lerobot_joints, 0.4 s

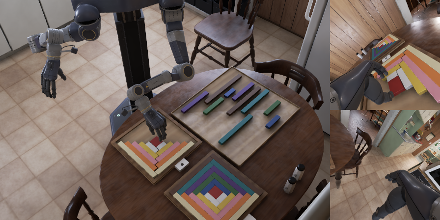R joints 100 75 -55 129 70 -102 43, 332 -401 263, 0 0 -100, 88 -48 0, 96, tips 15 -12 123, 21 106 124, 4 106 125, -13 107 122, -28 104 102. L joints -5 48 -59 72 -9 -97 84, 574 12 59, 18 11 -98, -84 -51 -21, 46, tips 15 -13 124, 24 -75 125, 7 -73 125, -10 -40 66, -22 -39 59. Torso joints 514. Base. Camera 1575 -97 1434, -64 10 -76, 21 98 -5
{"right_j1.pos": 99.6, "right_j2.pos": 75.3, "right_j3.pos": -55.2, "right_j4.pos": 128.7, "right_j5.pos": 69.8, "right_j6.pos": -101.6, "right_j7.pos": 43.5, "right_grip.pos": 100, "right_thumb_x.pos": 14.9, "right_thumb_y.pos": -12.0, "right_thumb_z.pos": 123.1, "right_index_x.pos": 21.1, "right_index_y.pos": 105.6, "right_index_z.pos": 124.2, "right_middle_x.pos": 3.9, "right_middle_y.pos": 106.3, "right_middle_z.pos": 125.3, "right_ring_x.pos": -12.5, "right_ring_y.pos": 106.7, "right_ring_z.pos": 121.6, "right_little_x.pos": -28.1, "right_little_y.pos": 104.4, "right_little_z.pos": 102.2, "left_j1.pos": -4.8, "left_j2.pos": 48.3, "left_j3.pos": -59.0, "left_j4.pos": 71.6, "left_j5.pos": -9.1, "left_j6.pos": -96.6, "left_j7.pos": 84.3, "left_grip.pos": 48, "left_thumb_x.pos": 14.7, "left_thumb_y.pos": -13.0, "left_thumb_z.pos": 124.2, "left_index_x.pos": 23.6, "left_index_y.pos": -74.9, "left_index_z.pos": 125.4, "left_middle_x.pos": 6.5, "left_middle_y.pos": -73.3, "left_middle_z.pos": 125.2, "left_ring_x.pos": -10.1, "left_ring_y.pos": -40.0, "left_ring_z.pos": 66.0, "left_little_x.pos": -21.7, "left_little_y.pos": -39.5, "left_little_z.pos": 59.0, "t1.pos": 514.4, "forward.pos": 0.0, "left.pos": 0.0, "turn_left.pos": 0.0}

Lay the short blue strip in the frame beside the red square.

{"right_j1.pos": 99.5, "right_j2.pos": 75.5, "right_j3.pos": -55.0, "right_j4.pos": 128.6, "right_j5.pos": 69.9, "right_j6.pos": -101.7, "right_j7.pos": 43.4, "right_grip.pos": 100, "right_thumb_x.pos": 14.9, "right_thumb_y.pos": -12.0, "right_thumb_z.pos": 123.1, "right_index_x.pos": 21.1, "right_index_y.pos": 105.6, "right_index_z.pos": 124.3, "right_middle_x.pos": 3.9, "right_middle_y.pos": 106.3, "right_middle_z.pos": 125.3, "right_ring_x.pos": -12.6, "right_ring_y.pos": 106.7, "right_ring_z.pos": 121.6, "right_little_x.pos": -28.1, "right_little_y.pos": 104.3, "right_little_z.pos": 102.2, "left_j1.pos": 14.4, "left_j2.pos": 39.1, "left_j3.pos": -63.6, "left_j4.pos": 92.8, "left_j5.pos": -11.3, "left_j6.pos": -100.5, "left_j7.pos": 74.8, "left_grip.pos": 32, "left_thumb_x.pos": 15.2, "left_thumb_y.pos": -22.6, "left_thumb_z.pos": 123.7, "left_index_x.pos": 23.6, "left_index_y.pos": -70.0, "left_index_z.pos": 124.9, "left_middle_x.pos": 6.5, "left_middle_y.pos": -69.4, "left_middle_z.pos": 124.7, "left_ring_x.pos": -10.2, "left_ring_y.pos": -40.0, "left_ring_z.pos": 65.8, "left_little_x.pos": -21.1, "left_little_y.pos": -39.6, "left_little_z.pos": 58.5, "t1.pos": 513.5, "forward.pos": 0.0, "left.pos": -0.1, "turn_left.pos": 0.0}
